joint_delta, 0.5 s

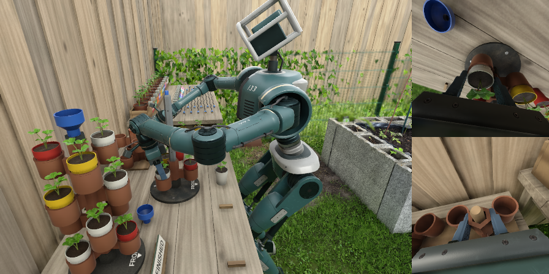R joints 81 56 -105 87 -158 31 79, 655 -344 86, 84 -1 -54, 0 -100 1, 40. L joints 85 36 -88 83 -81 96 62, 479 179 121, -25 -7 -97, 25 -97 0, 58. Torso joints 300. Base. Camera 341 955 611, -4 -91 -41, -100 5 -2

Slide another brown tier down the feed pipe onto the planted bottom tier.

R641533464562667548376490 L530496509490513529495514 B500500500
